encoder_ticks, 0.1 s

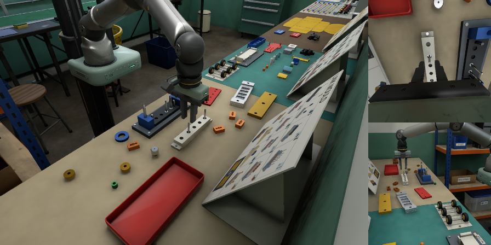R joints -3 59 -32 56 28 72 66, 710 -136 91, 0 0 -100, -100 1 0, 24. Torso joints 474. Camera 1042 -588 516, -48 62 -63, 79 61 0
2018,2718,1683,2680,2370,2870,2795,24,474

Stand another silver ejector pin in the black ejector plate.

2018,2720,1684,2679,2371,2868,2795,24,473
